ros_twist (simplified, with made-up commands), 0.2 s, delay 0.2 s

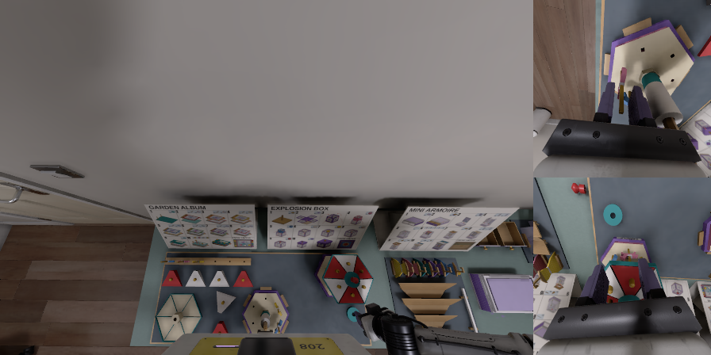R 22 -337 214, 0 0 -100, -25 97 0, 48. L -76 5 120, 0 0 -100, 100 -1 0, 24. Base. Head 0 69. Camera 216 0 994, 36 0 -93, 0 -100 0

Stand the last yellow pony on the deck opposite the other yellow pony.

right_twist: {linear: {x: 0.000, y: 0.000, z: 0.000}, angular: {x: 0.00, y: 0.00, z: 0.00}}
right_gripper: {position: 0.048}
left_twist: {linear: {x: 0.020, y: 0.094, z: 0.182}, angular: {x: -0.01, y: 0.00, z: 0.14}}
left_gripper: {position: 0.024}
cmd_vel: {linear: {x: 0.000, y: 0.000}, angular: {z: 0.00}}
head: {pan: 0.00, tilt: 0.00}
